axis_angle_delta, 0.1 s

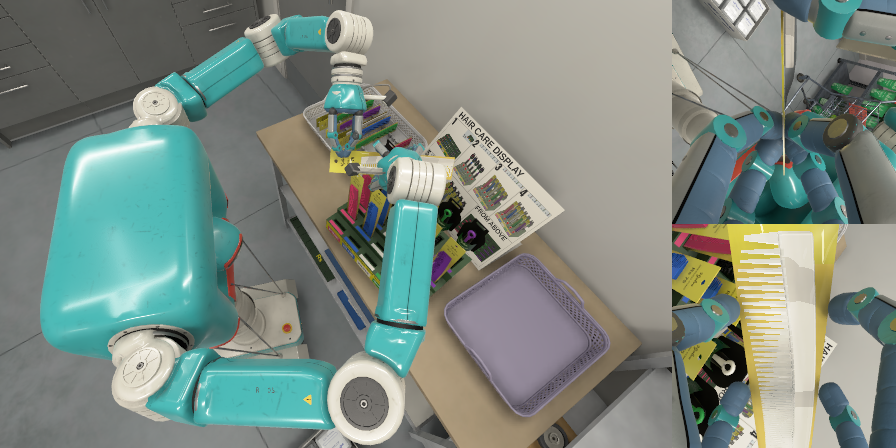R 505 24 443, 20 68 -71, 82 27 50, 70, tips 0 -41 123, 41 0 123, 0 42 123, -41 0 123. L 411 71 454, -18 -69 -70, 57 -65 50, 0, tips 0 6 122, 6 0 122, 0 -6 122, -6 0 123. Base. Camera 276 -353 981, 14 44 -89, 97 -23 4

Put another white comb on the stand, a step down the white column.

right position: 0.0 0.0 0.0; gripper: 6.7; thumb: 0.0 0.1 0.0; index: -0.2 0.0 0.0; middle: 0.0 -0.2 0.0; ring: 0.2 0.0 0.0
left position: 0.0 0.0 0.0; rotation: -0.09 -0.98 -0.16 0.1; thumb: 0.0 -0.9 -0.6; index: -1.4 0.0 -0.9; middle: 0.0 1.4 -0.9; ring: 1.5 0.0 -1.0
base: 0.0 0.0 0.0
